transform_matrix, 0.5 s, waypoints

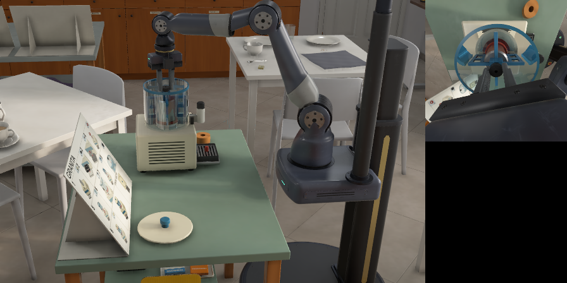R 554 -167 289, 0 0 -100, -96 -28 0, 29. Base. Camera 622 1689 951, -11 -90 -43, -99 12 1
matrix: 0.285 -0.959 0.000 0.554 -0.959 -0.285 0.001 -0.167 -0.001 0.000 -1.000 0.289; gripper: 0.029
base: 0.000 0.000 0.000

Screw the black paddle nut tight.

matrix: -0.725 -0.689 0.000 0.554 -0.689 0.725 0.001 -0.167 0.000 0.001 -1.000 0.290; gripper: 0.026
